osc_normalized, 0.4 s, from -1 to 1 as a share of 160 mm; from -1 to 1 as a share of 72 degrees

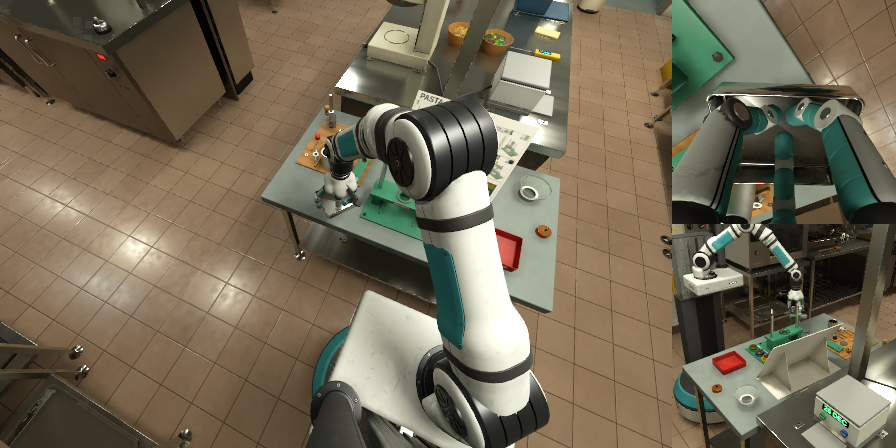R 465 409 123, 0 0 -100, -1 100 0, 51, tips 0 -16 147, 15 -5 147, 42 55 148, -8 11 147, -65 -23 148. Base. Camera 1 216 889, 43 19 -88, 41 -91 0

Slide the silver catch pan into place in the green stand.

[-0.097, -0.341, 0.038, 0.003, 0.002, -0.217, 0.55, 0.000, 0.000, 0.000, 0.000, 0.000, 0.000, 0.000, 0.000, 0.000, 0.000, 0.000, 0.000, 0.000, 0.000, 0.000, 0.000, 0.000, 0.000]
